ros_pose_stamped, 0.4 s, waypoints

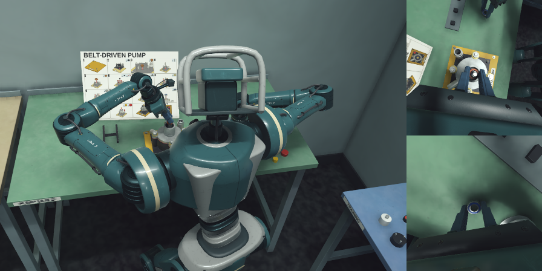R 290 -328 15, 0 -1 -100, 43 -90 0, 30. L 399 -61 160, -17 -47 -87, -94 34 0, 20. Base. Camera -550 465 1082, 59 -44 -68, -54 -84 7
right_pose: {position: {x: 0.2900, y: -0.3278, z: 0.0153}, orientation: {x: 0.976, y: 0.219, z: -0.001, w: 0.003}}
right_gripper: {position: 0.0304}
left_pose: {position: {x: 0.3992, y: -0.0615, z: 0.1603}, orientation: {x: 0.556, y: -0.791, z: 0.148, w: 0.210}}
left_gripper: {position: 0.0204}
base: {forward: 0.0000, left: 0.0000, turn_left: 0.000}

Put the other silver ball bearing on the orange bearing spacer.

right_pose: {position: {x: 0.2901, y: -0.3279, z: 0.0153}, orientation: {x: 0.976, y: 0.219, z: -0.001, w: 0.004}}
right_gripper: {position: 0.0205}
left_pose: {position: {x: 0.3994, y: -0.0615, z: 0.1434}, orientation: {x: 0.554, y: -0.791, z: 0.149, w: 0.211}}
left_gripper: {position: 0.0123}
base: {forward: -0.0002, left: -0.0004, turn_left: 0.000}
